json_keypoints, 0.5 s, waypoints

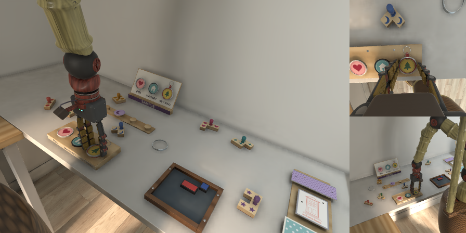R 435 181 846, 0 0 -100, 5 -100 1, 57. Base. Camera 145 -280 1312, 72 43 -55, 57 -82 10
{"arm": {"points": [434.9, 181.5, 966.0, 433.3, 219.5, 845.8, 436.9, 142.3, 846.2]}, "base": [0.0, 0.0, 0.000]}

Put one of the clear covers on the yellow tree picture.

{"arm": {"points": [434.7, 181.5, 965.6, 432.7, 227.0, 845.4, 436.9, 134.9, 845.8]}, "base": [0.0, -0.2, 0.000]}
